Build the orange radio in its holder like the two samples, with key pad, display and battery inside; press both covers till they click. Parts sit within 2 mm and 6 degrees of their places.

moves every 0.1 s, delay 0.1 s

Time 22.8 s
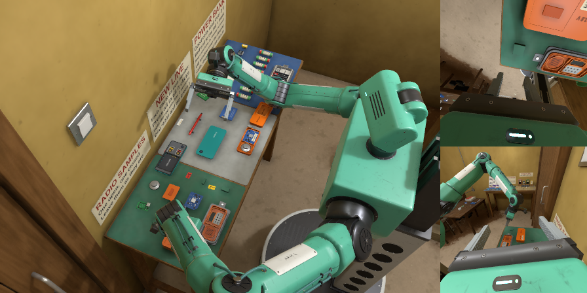C555 R487724429478518404403487520110e557784501 L485792343534592482539504592046e505691282

B500539501
B500527500
B500514500
hold
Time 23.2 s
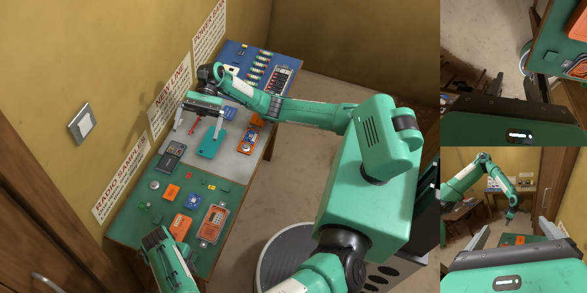C555 R481724415478518404403487520110e553784490 L479792329534592482539504592046e500691271

hold
hold
hold
R500500499501500500479
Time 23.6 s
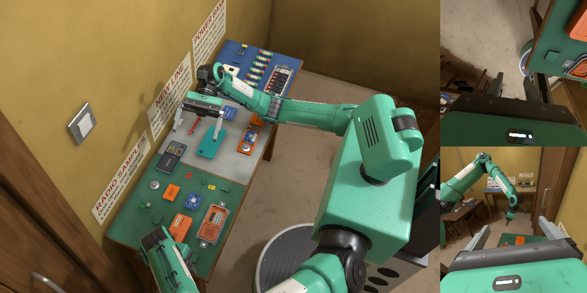C555 R482724415478518404403487520110e552784490 L479791329534592481539504592046e500691271

R501501503504500501500 L501499500
R500504507509501503463
R497512516518501507500
R495520525528501511478
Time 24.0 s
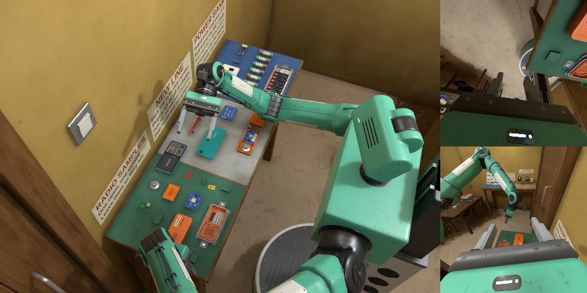C555 R481726417476527407404482519067e552779493 L479791329534592482539504592046e500691271

R492527533536499514500
R490531539541497515500
R489533542542495515500
R490533542542494514500
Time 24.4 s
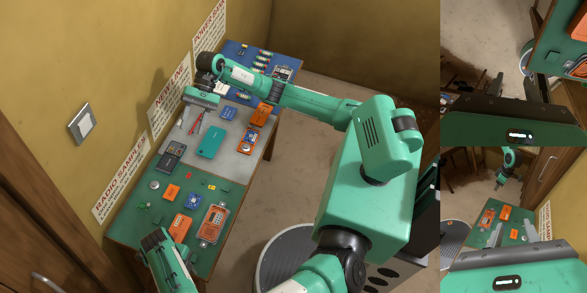C555 R476738432468567433410457499046e554764503 L479791329534592482539504592046e500691271

R490534541540492512500
R490533541538491510500
R489534542535489509500
R489533541532488507500
